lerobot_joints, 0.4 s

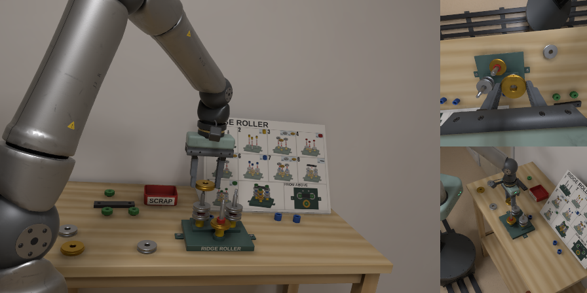R joints 2 18 4 107 -1 55 -44, 509 11 997, 0 1 -100, -72 69 0, 49. Torso joints 493. Base. Camera -213 -494 1319, 81 53 -25, 57 -81 12
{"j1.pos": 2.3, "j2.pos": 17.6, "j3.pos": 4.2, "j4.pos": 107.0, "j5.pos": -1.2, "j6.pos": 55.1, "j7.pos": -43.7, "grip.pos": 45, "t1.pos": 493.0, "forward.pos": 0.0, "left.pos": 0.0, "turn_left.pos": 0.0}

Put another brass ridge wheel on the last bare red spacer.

{"j1.pos": 6.5, "j2.pos": 21.1, "j3.pos": 2.7, "j4.pos": 104.0, "j5.pos": -1.0, "j6.pos": 54.6, "j7.pos": -49.4, "grip.pos": 34, "t1.pos": 493.1, "forward.pos": 0.1, "left.pos": 0.0, "turn_left.pos": 0.0}
